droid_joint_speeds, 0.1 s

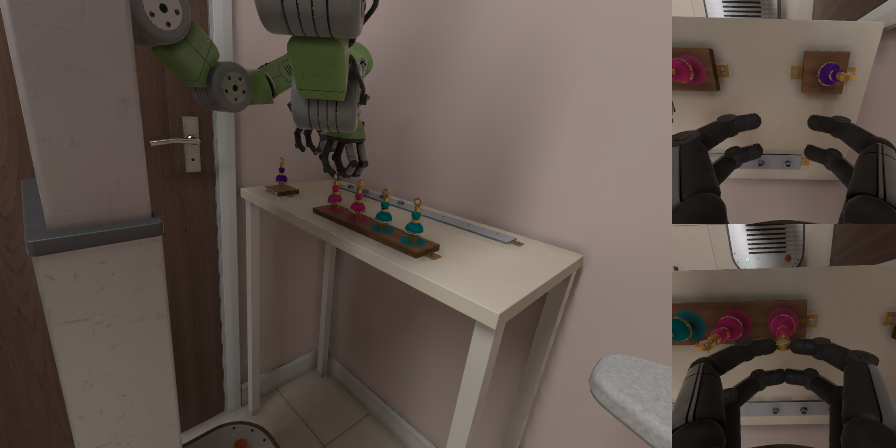R joints -42 0 40 71 123 144 76, 405 92 90, 0 0 -100, 1 100 0, 12, tips 19 -14 130, 18 14 130, -18 6 130, -18 -6 130. L joints 10 -19 58 76 114 155 13, 447 262 123, 0 0 -100, 1 100 0, 45, tips 18 30 131, 18 -31 131, -18 -31 131, -18 31 131. Torso joints 836. Base. Camera -159 -523 257, 63 70 -32, 76 -65 7

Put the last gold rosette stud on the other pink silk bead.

[0.00, 0.00, 0.00, 0.00, 0.00, 0.00, 0.00, 0.89, 0.000, -0.016, 0.002, 0.000, 0.016, 0.001, 0.000, 0.016, 0.002, 0.000, -0.017, 0.002, 0.00, 0.00, 0.00, 0.00, 0.00, 0.00, 0.00, 0.64, 0.000, 0.000, 0.000, 0.000, 0.000, 0.000, 0.000, 0.000, 0.000, 0.000, 0.000, 0.000, 0.000, 0.000, 0.000, 0.00]
